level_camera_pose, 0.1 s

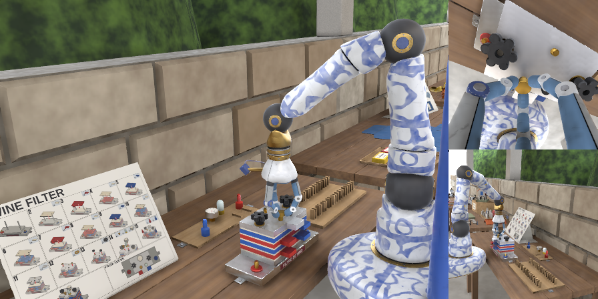R 123 478 1047, 1 100 1, 69 -1 72, 18, tips 0 -16 146, 15 8 146, -16 9 146. Base. Camera 630, -1 28 96, 100 5 0
R531620512501600501569499572018t500500500i500500500m500500500 B500500500

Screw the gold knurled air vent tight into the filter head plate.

R531618512501600501569499572003t500514493i482491490m517490491
